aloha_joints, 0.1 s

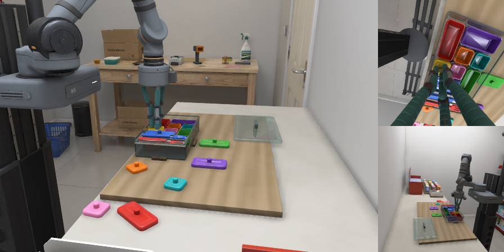R joints 43 -95 34 128 -5 21 76, 354 128 72, 0 0 -100, 49 87 0, 11. Torso joints 860. Base. Camera 644 -830 409, -17 93 -33, 98 18 0
[0.747, -1.662, 0.585, 2.236, -0.083, 0.368, 1.325, 0.09, 0.860, 0.000, 0.000, 0.000]

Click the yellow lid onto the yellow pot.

[0.747, -1.662, 0.585, 2.237, -0.083, 0.369, 1.325, 0.00, 0.860, 0.000, 0.000, 0.000]
